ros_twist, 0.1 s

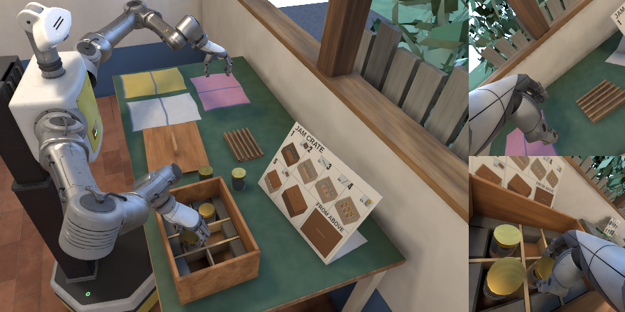R 410 -364 95, 0 0 -100, 90 -43 0, 50, tips 13 19 134, 25 83 135, 7 87 135, -11 79 131. L 598 289 294, 0 0 -100, -100 -10 0, 69, tips 12 -8 134, 25 -94 136, 6 -94 135, -11 -94 131. Base. Camera 405 -1022 1046, 15 72 -68, 98 -19 2

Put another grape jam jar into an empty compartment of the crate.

right_twist: {linear: {x: 0.000, y: 0.000, z: 0.000}, angular: {x: 0.00, y: 0.00, z: 0.00}}
right_gripper: {position: 0.035}
right_thumb: {thumb_x: 0.000, thumb_y: 0.000, thumb_z: 0.000}
right_index: {index_x: 0.000, index_y: 0.000, index_z: 0.000}
right_middle: {middle_x: 0.000, middle_y: 0.000, middle_z: 0.000}
right_ring: {ring_x: 0.000, ring_y: 0.000, ring_z: 0.000}
left_twist: {linear: {x: 0.004, y: -0.003, z: -0.002}, angular: {x: 0.00, y: 0.00, z: 0.00}}
left_gripper: {position: 0.069}
left_thumb: {thumb_x: 0.000, thumb_y: 0.000, thumb_z: 0.000}
left_index: {index_x: 0.000, index_y: 0.000, index_z: 0.000}
left_middle: {middle_x: 0.000, middle_y: 0.000, middle_z: 0.000}
left_ring: {ring_x: 0.000, ring_y: 0.000, ring_z: 0.000}
cmd_vel: {linear: {x: 0.000, y: 0.000}, angular: {z: 0.00}}
